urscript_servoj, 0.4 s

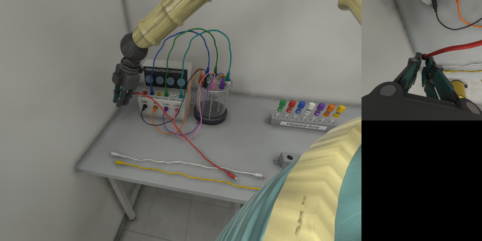R joints 125 1 43 93 -41 -28 118, 768 206 200, 17 38 -91, -85 -41 -33, 12. Torso joints 662. Base. Camera 134 133 602, 73 -20 -66, -27 -96 -1
servoj([2.1839, 0.0243, 0.7525, 1.6241, -0.7229, -0.4821, 2.0609])
rq_move(227)
set_torso([0.662])
set_base([0.000, 0.000, 0.0000])

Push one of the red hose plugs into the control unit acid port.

servoj([2.2144, -0.0253, 0.7420, 1.5010, -0.7762, -0.7227, 1.8730])
rq_move(255)
